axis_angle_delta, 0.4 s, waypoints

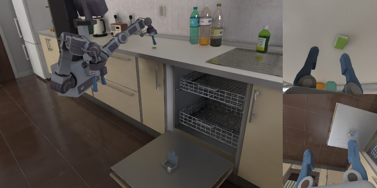R 347 -299 927, 0 0 -100, 0 100 0, 72. L 368 610 941, 24 10 -97, -36 93 0, 46. Base. Camera 871 -1115 1316, -32 84 -43, 94 32 -7

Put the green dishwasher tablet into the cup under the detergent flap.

right position: 0.2 -0.2 0.1; rotation: 0.08 -1.00 -0.01 0.2
left position: 0.2 -0.2 0.0; rotation: 0.32 0.82 0.48 0.1
base: -1.0 0.5 1.5
